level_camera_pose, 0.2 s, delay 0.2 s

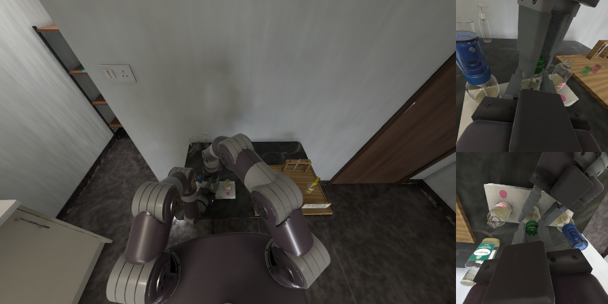R -80 755 449, 0 100 1, -95 0 -31, 25. L -80 795 450, 41 18 89, 91 0 -42, 39. Base. Head -6 49. Camera 888, 0 75 66, 100 0 0
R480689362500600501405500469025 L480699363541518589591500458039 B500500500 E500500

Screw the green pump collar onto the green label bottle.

R480689362499600501400499499000 L480699363541518589591500458029
